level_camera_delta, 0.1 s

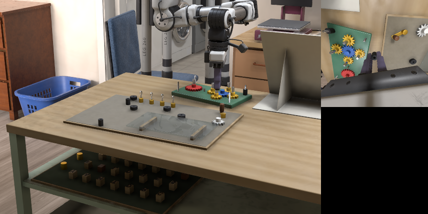R 190 517 1746, 0 100 -1, -20 -1 -98, 14. Base. Camera 604, 0 32 95, 100 1 0

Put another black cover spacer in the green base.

R537503510500501500486 B500500500
